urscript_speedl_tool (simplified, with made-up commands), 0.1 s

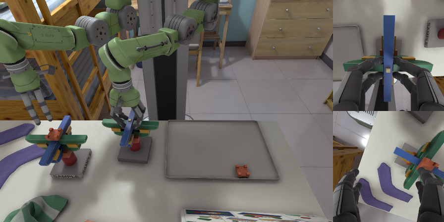R -445 462 526, 1 100 0, 44 0 -90, 126, tips 18 -74 147, 18 74 147, -18 74 147, -18 -74 147. L -143 517 496, 0 100 -2, -99 0 11, 21, tips 18 18 145, 18 -19 146, -18 -19 145, -18 18 145. Base. Camera 688, -2 69 73, 100 3 0

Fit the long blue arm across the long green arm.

right: speedl(in_tool([0.000, 0.000, 0.000, 0.00, 0.00, 0.00]), a=5)
right: rq_move(0)
right: set_thumb([0.000, 0.000, 0.000])
right: set_index([0.000, 0.000, 0.000])
right: set_middle([0.000, 0.000, 0.000])
right: set_ring([0.000, 0.000, 0.000])
left: speedl(in_tool([0.002, -0.006, -0.039, 0.00, -0.07, 0.00]), a=5)
left: rq_move(206)
left: set_thumb([0.000, 0.000, 0.000])
left: set_index([0.000, -0.013, 0.011])
left: set_middle([0.000, -0.005, 0.011])
left: set_ring([0.000, 0.009, 0.010])
set_base([0.000, 0.000, 0.00])
